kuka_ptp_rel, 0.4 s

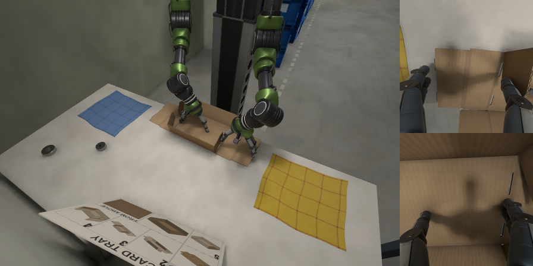R joints -33 11 63 41 -59 100, 435 78 16, 1 0 -100, 9 -100 0, 126, tips 0 -75 145, 12 74 147, -12 74 146. L joints 26 8 73 37 -97 66, 464 332 55, 0 0 -100, 5 -100 0, 126, tips 0 74 146, 12 -74 147, -12 -74 147. Torso joints 792. Base. Camera 947 469 693, -54 -37 -76, -55 83 -2

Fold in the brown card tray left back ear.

R: GRIP(116.9)
R: SET_thumb({thumb_x 0.0, thumb_y 0.9, thumb_z 0.9})
L: PTP_REL {A1 -3.16, A2 -0.98, A3 1.13, A4 0.71, A5 1.84, A6 2.61}
L: GRIP(126.0)
L: SET_thumb({thumb_x 0.0, thumb_y 1.1, thumb_z -0.3})
